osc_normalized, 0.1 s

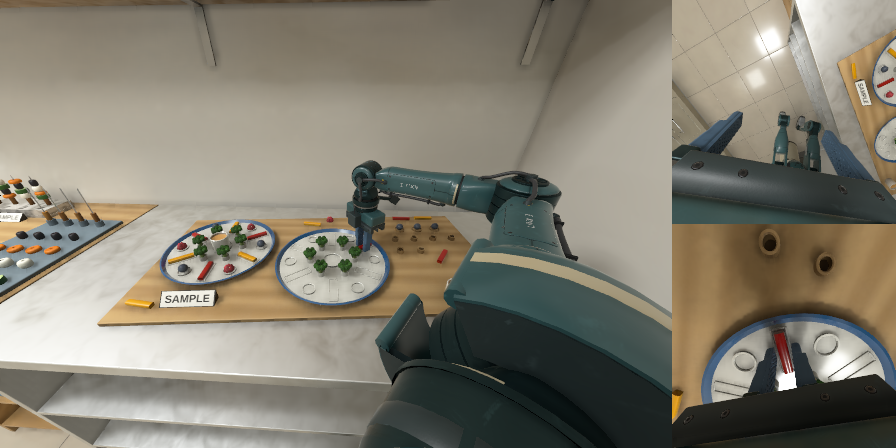R 374 -516 35, -1 0 -100, -96 29 1, 22. L 506 223 369, 0 0 -100, 0 -100 0, 110. Base. Head -49 32. Camera 88 -68 427, 56 -64 -52, -75 -66 0

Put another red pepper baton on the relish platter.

[0.002, 0.002, 0.034, 0.000, 0.000, 0.000, 0.49, 0.000, 0.000, 0.000, 0.000, 0.000, 0.000, -1.00, 0.000, 0.000, 0.000, 0.000, 0.000]
